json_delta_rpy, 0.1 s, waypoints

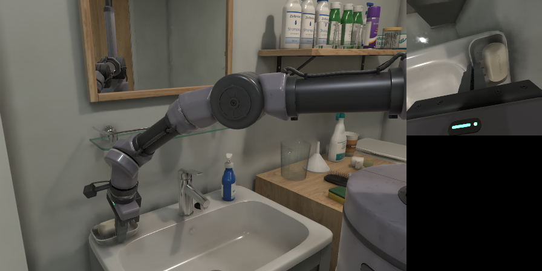R 341 -626 22, 0 -33 -95, -1 -95 33, 3. Camera 584 116 500, -56 -79 -25, -81 58 -1

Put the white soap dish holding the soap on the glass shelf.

{"arm": {"position": {"x": -0.5, "y": 47.4, "z": 35.2}, "rotation": {"roll": -0.2, "pitch": -0.1, "yaw": 0.0}, "grip": 0.00}}
